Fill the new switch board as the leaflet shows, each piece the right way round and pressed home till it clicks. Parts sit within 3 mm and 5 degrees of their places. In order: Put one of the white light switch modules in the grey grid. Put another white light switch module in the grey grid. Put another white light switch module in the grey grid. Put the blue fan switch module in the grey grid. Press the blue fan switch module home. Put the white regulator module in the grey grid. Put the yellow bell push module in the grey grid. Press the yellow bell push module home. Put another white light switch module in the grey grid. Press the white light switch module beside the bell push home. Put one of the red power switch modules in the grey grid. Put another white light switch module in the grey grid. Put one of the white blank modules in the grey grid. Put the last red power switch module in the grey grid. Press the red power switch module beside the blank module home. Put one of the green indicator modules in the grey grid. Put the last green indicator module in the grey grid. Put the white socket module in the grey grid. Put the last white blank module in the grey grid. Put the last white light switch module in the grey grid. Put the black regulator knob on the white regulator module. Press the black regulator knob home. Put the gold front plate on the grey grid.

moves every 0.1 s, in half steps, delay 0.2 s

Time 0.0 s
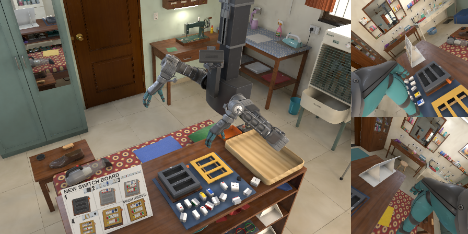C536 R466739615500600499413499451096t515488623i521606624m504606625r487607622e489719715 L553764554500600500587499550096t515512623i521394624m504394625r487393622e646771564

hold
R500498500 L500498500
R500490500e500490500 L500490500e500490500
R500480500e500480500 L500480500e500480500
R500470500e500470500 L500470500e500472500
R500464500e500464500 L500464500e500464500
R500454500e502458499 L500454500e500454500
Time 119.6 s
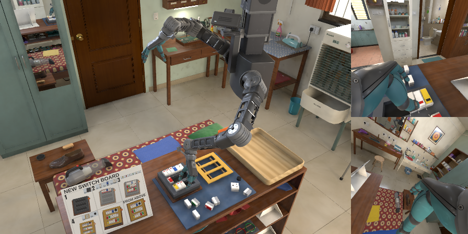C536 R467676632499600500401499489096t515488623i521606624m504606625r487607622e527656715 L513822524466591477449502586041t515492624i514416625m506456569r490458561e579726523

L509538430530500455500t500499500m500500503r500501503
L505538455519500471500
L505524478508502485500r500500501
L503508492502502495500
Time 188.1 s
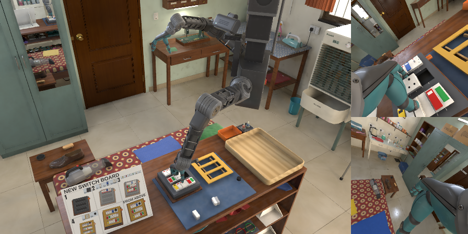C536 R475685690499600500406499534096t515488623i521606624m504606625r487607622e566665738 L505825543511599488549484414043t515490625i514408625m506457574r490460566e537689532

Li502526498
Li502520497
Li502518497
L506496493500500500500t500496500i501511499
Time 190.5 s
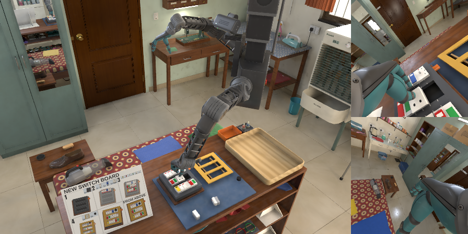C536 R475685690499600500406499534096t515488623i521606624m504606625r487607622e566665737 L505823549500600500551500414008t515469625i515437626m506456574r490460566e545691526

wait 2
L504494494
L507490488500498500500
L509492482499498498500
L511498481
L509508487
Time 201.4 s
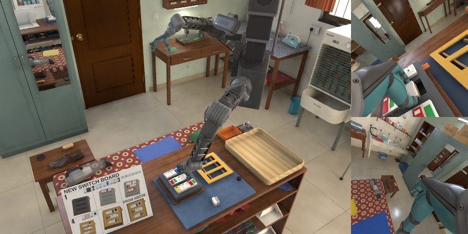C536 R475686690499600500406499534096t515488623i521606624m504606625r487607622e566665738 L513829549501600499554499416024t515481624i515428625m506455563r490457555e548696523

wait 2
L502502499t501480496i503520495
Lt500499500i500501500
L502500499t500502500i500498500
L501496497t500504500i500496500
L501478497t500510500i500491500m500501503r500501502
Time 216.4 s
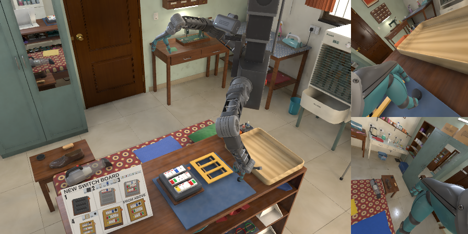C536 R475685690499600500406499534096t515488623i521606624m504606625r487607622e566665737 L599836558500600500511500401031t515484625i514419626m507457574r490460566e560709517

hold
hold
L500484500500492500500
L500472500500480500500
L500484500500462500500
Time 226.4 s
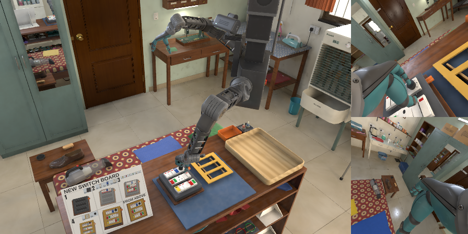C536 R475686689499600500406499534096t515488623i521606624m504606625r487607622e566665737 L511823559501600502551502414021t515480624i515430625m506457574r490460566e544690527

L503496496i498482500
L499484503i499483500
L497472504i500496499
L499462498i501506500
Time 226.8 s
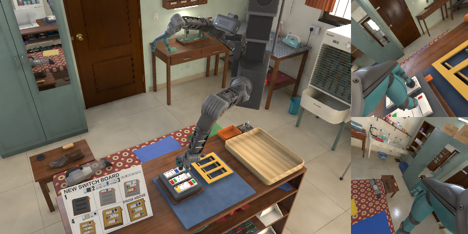C536 R475686689499600500406499534096t515488623i521606624m504606625r487607622e566665737 L512822558501600500551500414033t515486624i514418626m506457574r490460566e544689528

L500460500i501508500
L501472502i501506500
hold
hold
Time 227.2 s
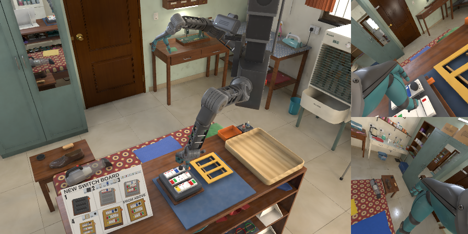C536 R475685690499600500406499534096t515488623i521606624m504606625r487607622e566665737 L512815559502600499552498414035t515487624i515417625m506457574r490460566e544681531

hold
hold
B501500504
B502499512
B504497521
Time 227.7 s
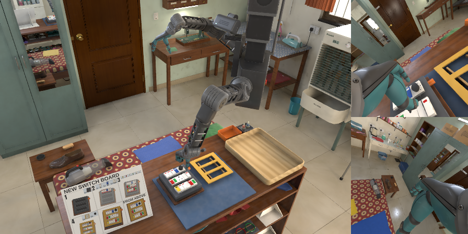C536 R475685690499600500406499534096t515488623i521606624m504606625r487607622e566665737 L512814559502600499552498414033t515487624i515420625m506457574r490460566e544679532

B505495530
B507493538
B508492545
B509491552
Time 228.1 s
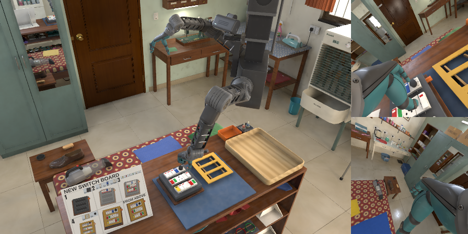C536 R471685682499600500404499527096t515488623i521606624m504606625r487607622e557665735 L517814554502600499557498418033t515487624i515420625m506457574r490460566e552680528

B510489559
B511487566
B512486571
B512484575
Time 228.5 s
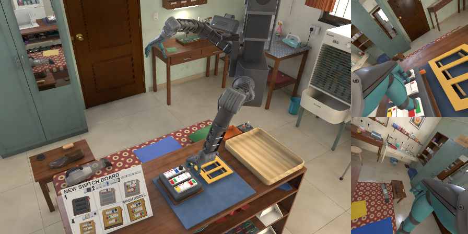C536 R466685666499600500401499514096t515488623i521606624m504606625r487607622e545665731 L529814545502600499568498427033t515487624i515420625m506457574r490460566e566680525

L499500498 B511482579
B510480582
B509479583
B509479584
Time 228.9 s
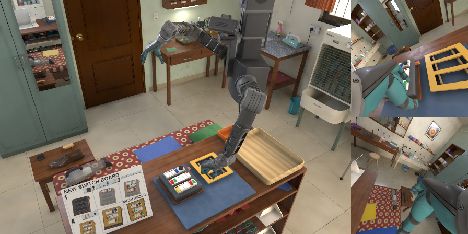C536 R463685640500600500400500492096t515488623i521606624m504606625r487607622e526665721 L551814537502600500582498443033t515487624i515420625m506457574r490460566e591680525

B508478584
B506478584
B504478582
B502479579
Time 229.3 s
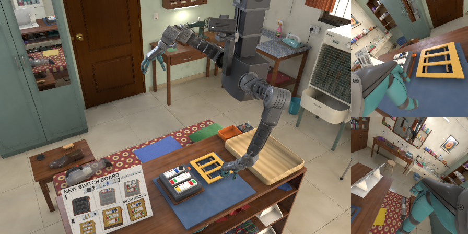C536 R468685613500600500405499468096t515488623i521606624m504606625r487607622e509665707 L578814534502600501594498466033t515487624i515420625m506457574r490460566e620680533

B501480575
B501482570
B499483565
B498485559
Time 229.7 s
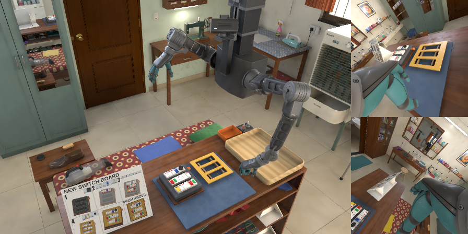C536 R481686591500600500416500446096t515488623i521606624m504606625r487607622e498665692 L607814540502600501599498488033t515487624i515420625m506457574r490460566e647680549

B498487552
B498489545
B498491537
B499494529
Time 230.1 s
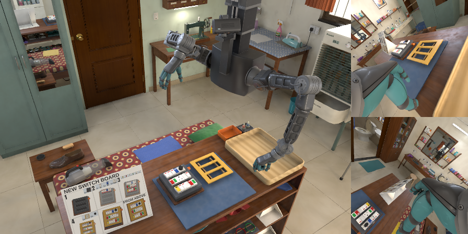C536 R495686577500600500426499432096t515488623i521606624m504606625r487607622e494665679 L628814549502600501600498506033t515487624i515420625m506457574r490460566e666680565

B499496521
B499498512
hold
hold
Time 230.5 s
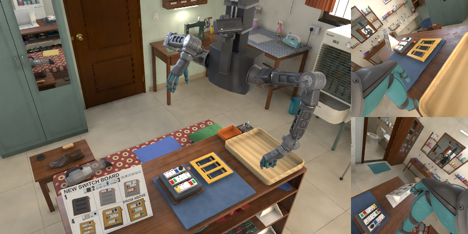C536 R504685570500600499433499426096t515488623i521606624m504606625r487607622e494665672 L639814555502600502599498516033t515487624i515420625m506457574r490460566e676680575

hold
hold
hold
Ri499500500m500496500
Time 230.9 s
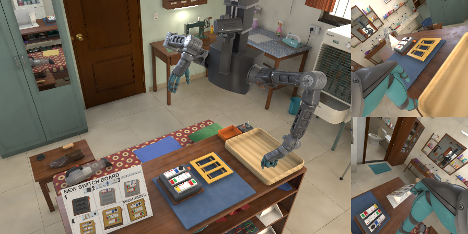C536 R504685570500600499433499425096t515488623i521606624m504606625r487607622e494665672 L639814556502600502599498516033t515487624i515420625m506457574r490460566e676680575

Ri497500500m500476497r500484501
Ri496500500m501450480r500456492
Ri495500500m502446456r502439465
Rm502467457r503454448
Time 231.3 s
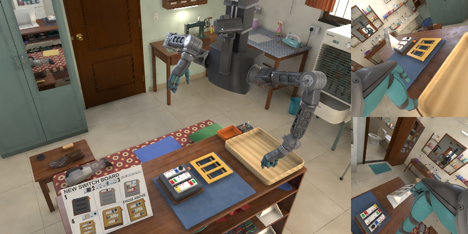C536 R504685570500600499433499425088t515488623i518605624m504577620r487585622e494665672 L639814556502600502599498516033t515487624i515420625m506457574r490460566e676680575

Rm501489475
Rr501497481
Rm500499495r500499494
Rr500501496
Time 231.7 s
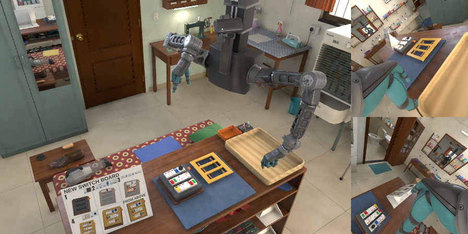C536 R504685570500600499433499425072t515488623i515605624m506544578r490540570e494665672 L639814556502600502599498516033t515487624i515420625m506457574r490460566e676680575

Rr500501497
R505506506t500510502i500484502 L491498500
R518520520500502500500t500512502i500483502 L469494499500496500500
R529548533499504498500t500513501i500486501 L449494500500494500500
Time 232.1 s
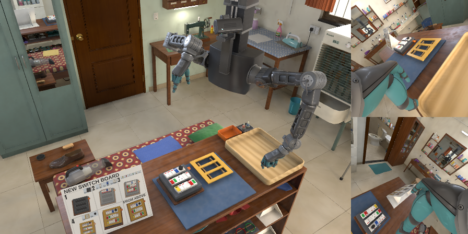C536 R505686571500600499433499425067t515490624i515601625m506544574r490540566e493665673 L639814556502600502599498516033t515487624i515420625m506457574r490460566e676680575

R538582544496504497500t500510500i500489500 L438500500500492500500
R542610547496506495500t500509500i500491500 L434506500500490500500
R542622547497506495500t500510500i500497500 L433510499501490502500
R539624546497506495500t500500499i500499500 L435514498499488503500
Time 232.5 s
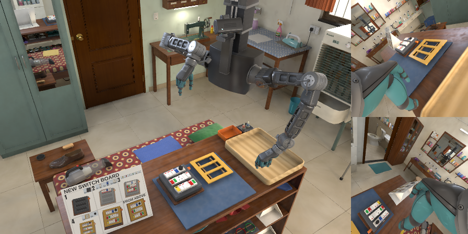C536 R512702579501600497431499428042t515505625i515582626m506544574r490540566e486669678 L626814555502600502598498522033t515487624i515420625m506457574r490460566e680683576

R537626545496508495500t500505499i501492499m500500499r500500499 L437514497498488501500
R538628542496508495500t500502500i500498500m501500500r500499500 L432516501500488500500
R533628537496508495500t500504500m500500501r500499500 L430518498500488500500
R532628536495510494500m500500501 L431518495498488501500
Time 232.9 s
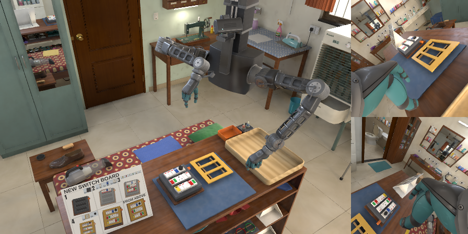C536 R520725587504600494428499431035t515510624i515577625m506544574r490540566e480674680 L614817555501600502596498529033t515487624i515420625m506457574r490460566e688695579

R532630536495510494500r500501500 L436520495498486501500
R531632534495508494500 L437522497498486501500
R529632533495508494500e501554473 L437524497498488501500
R526632532495510494500 L437524499498488501500
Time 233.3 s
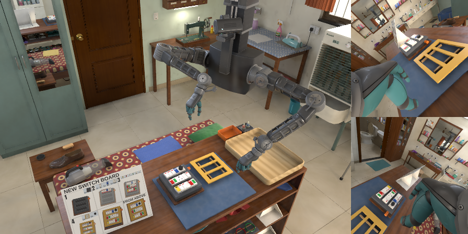C536 R527753595508599490423499436033t515513624i515580626m506544575r490540566e477684678 L600821555501600501593499538033t515487624i515420625m506457574r490460566e692716581

R527632529496510495500 L437528499498488501500
R526632527494508496500 L437530499498488501500
R524634526494508496500 L440532500500490500500
R521634526494508496500 L445534500500492500500
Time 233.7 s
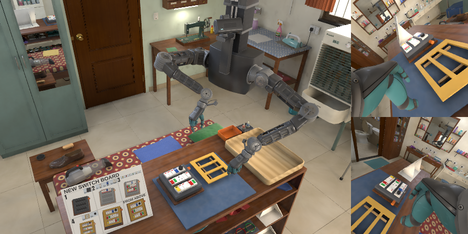C536 R533781601510598486419500441033t515513624i515580626m506544575r490541566e478697671 L586827554500600500589500545033t515487624i515420625m506457574r490460566e688735582

R522634523494508496500 L453536500498494501500
R521634521494508496500 L466528498498494501500
R517630518496506495500 L485514501
R514614516496504497500
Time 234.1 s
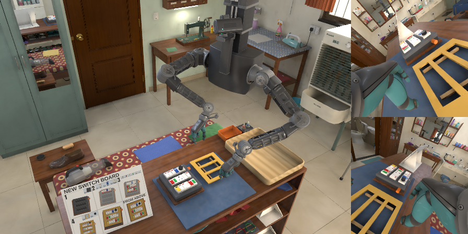C536 R537810606512597481416500446033t515513624i515580626m506544575r490541566e482716665 L575834554500600500586500550033t515487624i515420625m506457574r490460566e679751584

R510586511497504499500
R506556508
R501524502
hold
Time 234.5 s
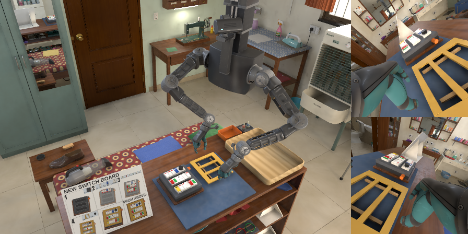C536 R540832609513597478414500449033t515513624i515580626m506544575r490541566e488733664 L574835554500600500586500551033t515487624i515420625m506457574r490460566e677754585

R500498500499500498500
hold
hold
hold
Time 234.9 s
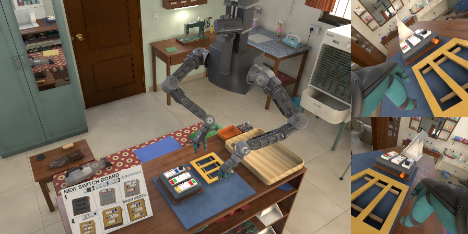C536 R540834609514597478414500449033t515513624i515580626m506544575r490541566e489735664 L574835554500600500586500551033t515487624i515420625m506457574r490460566e678754585

hold
R498522496e504526509 L495520503502502499500
R498542492501502502500e508548516 L490538507504502498500
R501542493e512544512 L490538511
R505526491 L494526512
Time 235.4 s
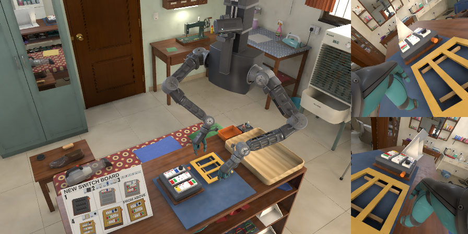C536 R540838608513597478414500449033t515513624i515580626m506544575r490541566e490740665 L573839555501600501586499551033t515487624i515420625m506457574r490460566e676756585

R507512486 L494512510
R508504485 L491504513
R507500488 L493500512
R505500491 L494500510
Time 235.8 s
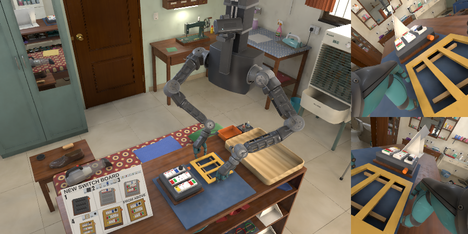C536 R541842606513597478414500449033t515513624i515580626m506544575r490541566e492743665 L572842557501600502586498551033t515487624i515420625m506457574r490460566e674759587

L495500509
R505498496
Lt503500500
Rt503501501i502501500 Lt504500501
R503496496t504501501 L496498506t505500501i502500500
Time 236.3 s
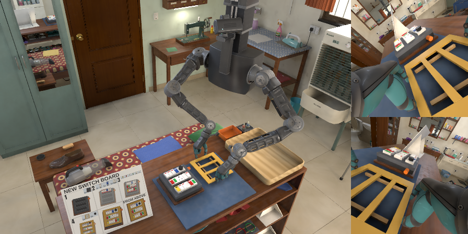C536 R541842605512597478414500449033t513513624i514580626m506544575r490541566e493743665 L571842558501600501586499551033t512487624i514420625m506457574r490460566e674759587

R503484496 L496484506
R502466495i502500500 L496466506t505500500
R504440494t505500500 L498442505t505500500
R498424490i502499500 L493426503t506500500
R475428476 L470430488
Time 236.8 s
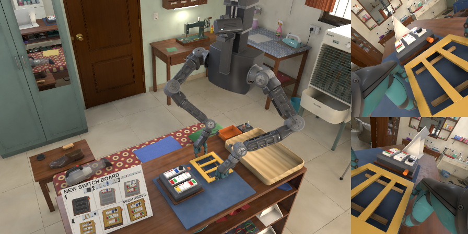C536 R541839605512597479414500449033t513514625i514581625m506544575r490541566e492742664 L571839558501600501586499551033t513487625i515420625m506457574r490460566e675758587

R449444458t506499500 L442446470i502501501
R430462445500498500500i502499500 L423464459
R425476440 L419476454t506500500
R426486438t506500499i502499500 L418486453
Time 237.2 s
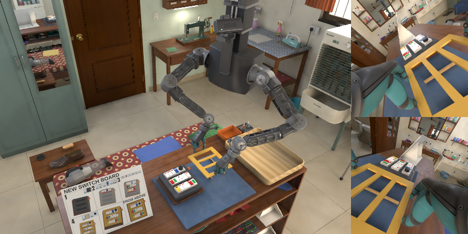C536 R534824600512597479414500450033t514514625i515580625m506544575r490541566e485730666 L564825553501600501586499551033t514487624i515420626m506457574r490460566e669757582

R424490437 L416490453
R422492437t506500500 L414494454t506499500
R422492437497498499500i502500500 L414496454i502501500
R424496437t507500500 L413500452501500502500
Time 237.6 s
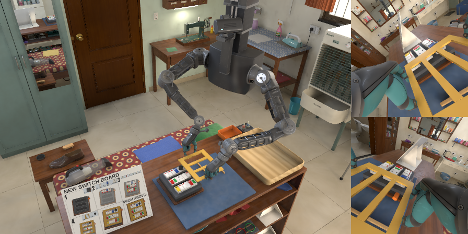C536 R520822590512597479414500449033t514513624i515580625m506544575r490541566e482727668 L550822542501600501586498551034t514487624i515420626m506457574r490460566e656761579

R425498436t507501500 L412502455
R429498439 L416502458i502501499
R436498444t507501501 L423502463t506499500
R452500454 L438502472
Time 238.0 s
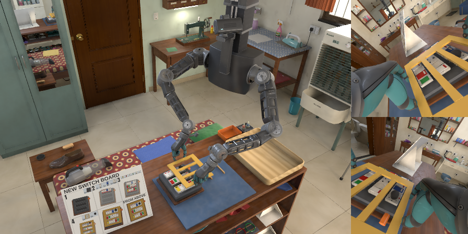C536 R500822577512597479414500449034t514513624i515580625m506544575r490541566e482726668 L531822529501600501586498552033t515487624i515420626m506457574r490460566e631762576

R470500465 L455502484
R490498478t508501501i501500501 L474502497
Li502501501
Rt508501500
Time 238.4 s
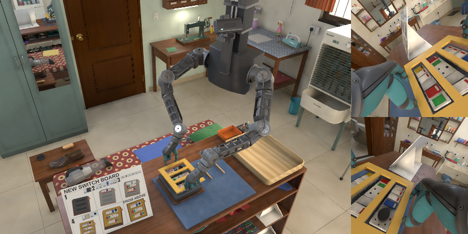C536 R490823570512597479414500449033t514513624i515580625m506544575r490541566e483727666 L522823522501600501586499552033t515486624i515420625m506457574r490460566e620760576

R507496492
L492500511503500501500t506500500
Rt509501500 Li502502500
hold
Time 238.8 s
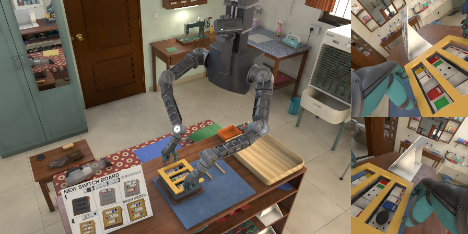C536 R489823569512597479414500448033t514513624i515580626m506544575r490541566e484727666 L521823522501600501585498552033t515486624i515419625m506457574r490460566e619760576

hold
R505502491503500496500 L486508507505504497500
R504508489507502492500 L483516506509506496500t506500501
R502510490505502491500t510501500 L483518506508504494500
R506512490503500492500 L486518509505502496500
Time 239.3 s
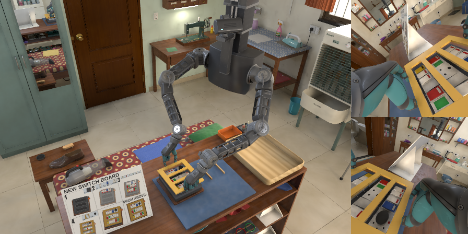C536 R489823569513597480414501448033t514513624i515580626m506544575r490541566e484727666 L521824521502600502585497552033t515486624i515420625m506457574r490460566e617759576

R507514492i501501500 L490516511
R509510491 L492512511
R512504492t510502500 L492508511
L493504512
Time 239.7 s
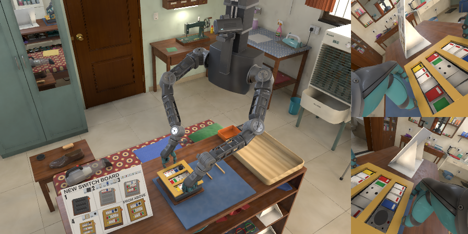C536 R488827569517597484414507449034t514513624i515580626m506544575r490541566e486730665 L520828521506600505586492551033t515487625i515420625m506457574r490460566e612758577

R510498493e502512504 L493500514t507500499
R512498492i501500500e501516506 L495500513
R513498494498500501500 L495502513
R512498492495500503500i501500499 L494504512500502504500
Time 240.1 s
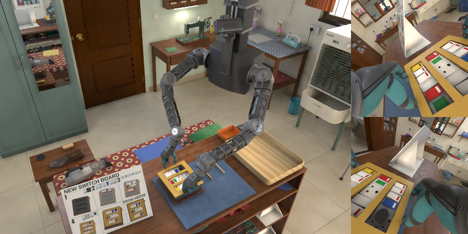C536 R489828569517597484414506449033t514513624i515580626m506544575r490541566e485732666 L520828521506600505586492551033t515486624i515420625m506457574r490460566e612758577

R509500491494500505500t511501500 L494504510497502508500e513504500
R510502493494500505500 L494508512497500508500e515506499
L494506512498500505500
R510502493496500502500t511502500 L492504511500502504500t507500501
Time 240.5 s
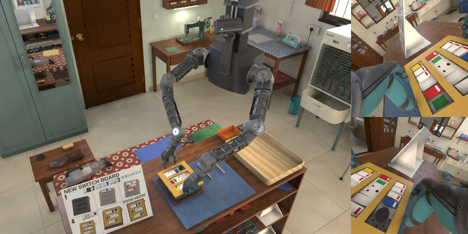C536 R489828570514597482414503449033t515513624i515580625m506544575r490541566e486732666 L520829521503600504586495551033t515487624i515420625m506457574r490460566e614759577

Ri501501501
hold
R507496492
R507496492
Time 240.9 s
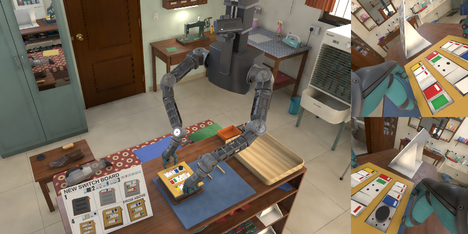C536 R489829570512597481414501449033t515513624i515580625m506544575r490541566e486733666 L520830521501600503586498551033t515487625i515420625m506457574r490460566e615760577

Rt511495500i501507500 Lt507506500i503495501
R507498492t512484500i502517500 L492502511t507517500i503484501
R507502492t512482499i502520499 L492504511t507520499i503483500
R509504491t512482498i502517498 L492506511t507520498i503483498
R514506496t512484498i502510498 L494508510t508514498i504488498
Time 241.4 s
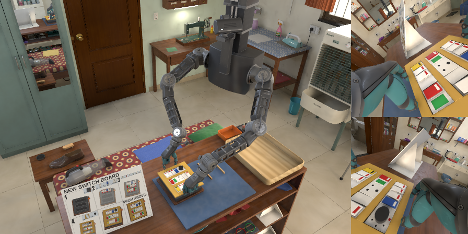C536 R489829569512597480414500449043t515508625i515590626m506544575r490541566e486733666 L520830521501600503586498551044t515493625i515413627m506457574r490460566e615760577

R508506507496500497500t512487498 L502506499498500501500t503501500i501496500r500500499
R499506516494498496500t511490498i502503500 L509502487495498503500t501496500i501500500m500500499
R498506514i500499500 L509500487i499502500
R499500507t497503501i498493502m500500499 L509498491497498499500i499502500r500499499
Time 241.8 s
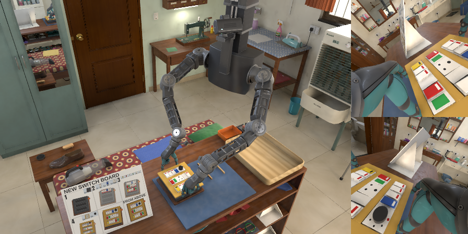C536 R488830571513597479415500448065t522493624i517603624m506544575r490541566e484734668 L520831520500600501586500551059t516504624i516402626m506457574r490460566e616760577

R500484500t491507502i498493502r500500499 L502484495t499498500i499501500m500500499
R499472498t492507501i499495501m500500498 L500474500t499500500i500501500m500500501r500500501
R502474495t496504500r500500499 L494474507
R507482488t498502500m500500501r500500501 L493482512
